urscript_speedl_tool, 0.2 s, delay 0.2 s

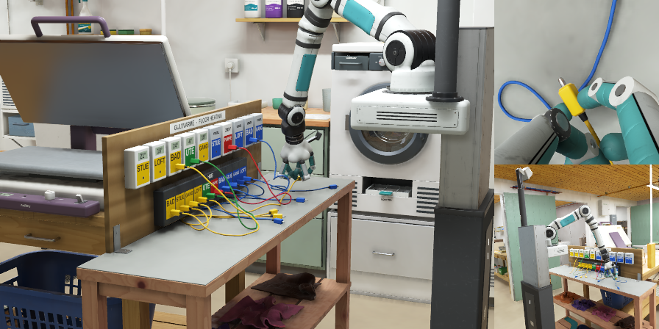R 174 513 2576, 13 91 40, -29 42 -86, 39, tips 0 28 100, 12 -2 143, 16 22 108, -16 22 108, -12 -2 143. Base. Camera 562, 0 18 98, 100 0 0

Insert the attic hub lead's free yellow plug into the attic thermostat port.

speedl(in_tool([0.160, 0.018, -0.142, 0.00, 0.00, 0.00]), a=5)
rq_move(193)
set_thumb([0.000, 0.000, 0.000])
set_index([0.000, 0.000, 0.000])
set_middle([0.000, 0.000, 0.000])
set_ring([0.000, 0.000, 0.000])
set_little([0.000, 0.000, 0.000])
set_base([0.000, 0.000, 0.00])
